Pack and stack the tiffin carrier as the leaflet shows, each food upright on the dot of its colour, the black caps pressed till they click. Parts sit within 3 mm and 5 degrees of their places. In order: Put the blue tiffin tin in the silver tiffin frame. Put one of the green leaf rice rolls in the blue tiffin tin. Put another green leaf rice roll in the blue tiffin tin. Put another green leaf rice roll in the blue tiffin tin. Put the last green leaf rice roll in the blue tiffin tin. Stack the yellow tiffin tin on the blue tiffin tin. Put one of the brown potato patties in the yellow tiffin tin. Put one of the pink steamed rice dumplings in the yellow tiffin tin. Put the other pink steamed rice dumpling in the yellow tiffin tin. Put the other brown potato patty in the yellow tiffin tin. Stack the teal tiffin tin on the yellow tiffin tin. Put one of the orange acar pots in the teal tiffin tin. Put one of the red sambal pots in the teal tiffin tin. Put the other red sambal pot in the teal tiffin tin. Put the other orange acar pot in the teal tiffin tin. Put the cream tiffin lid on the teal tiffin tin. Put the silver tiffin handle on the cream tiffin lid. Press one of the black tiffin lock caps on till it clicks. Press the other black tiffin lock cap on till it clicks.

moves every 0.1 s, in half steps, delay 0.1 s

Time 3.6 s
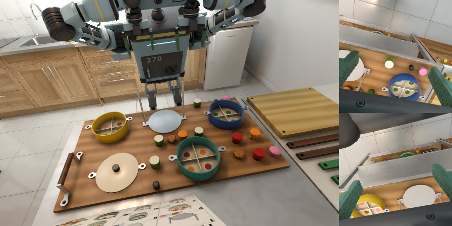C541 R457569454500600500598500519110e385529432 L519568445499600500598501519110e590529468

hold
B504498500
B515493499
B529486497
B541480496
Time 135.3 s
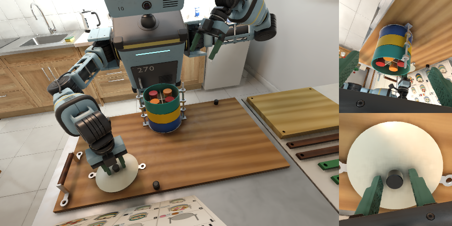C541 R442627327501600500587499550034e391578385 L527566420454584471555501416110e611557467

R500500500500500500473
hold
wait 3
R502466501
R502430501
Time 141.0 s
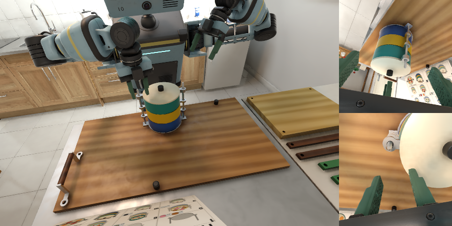C541 R463583374500600501590499543042e390541389 L527566420454584471555501416110e611557468

R419536437500512500500
R419536437499510502500
R419536437499510502500e452522512
R418536439500512500500e453520515
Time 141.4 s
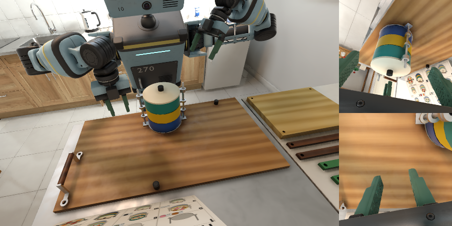C541 R444592359500600501594500535042e375549392 L527566420454584471555501416110e611557468

R418534439500512500500
R419536437499512502500
R421536438499512502500
R419536437498512499500
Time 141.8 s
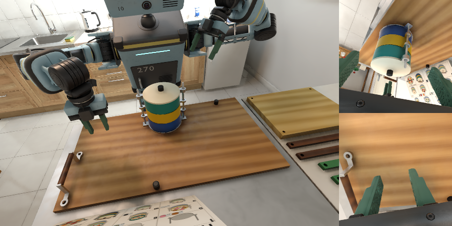C541 R426600345500600501597500526042e367554394 L527566420454584471555501416110e611557468

R418536439498512499500
R420534440500510500500
R423534442499510502500
R435528449
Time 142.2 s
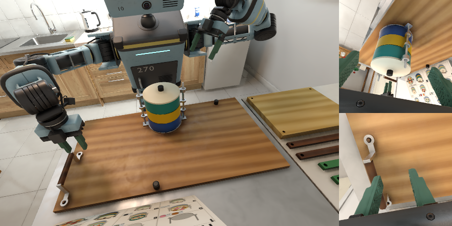C541 R411606333501600501598499519042e364558395 L526566420454584471555501416110e611557468

R449522461499504502500e503504499
R473512478
hold
hold
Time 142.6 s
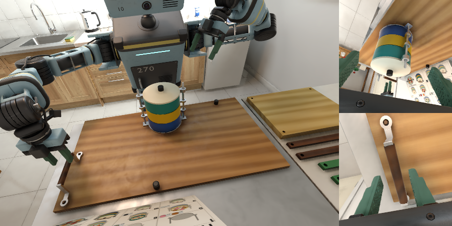C541 R402610326500600500599500516042e365560394 L527566419454584471555501416110e611557468

hold
R499520497
R500540496498498499500
R501548498
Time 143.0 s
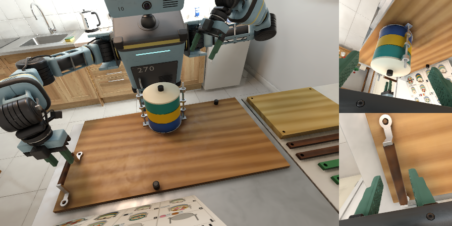C541 R402613326500600500599500516042e365561394 L527566420454584471555501416110e611557468

R500538500
R500522500
hold
hold
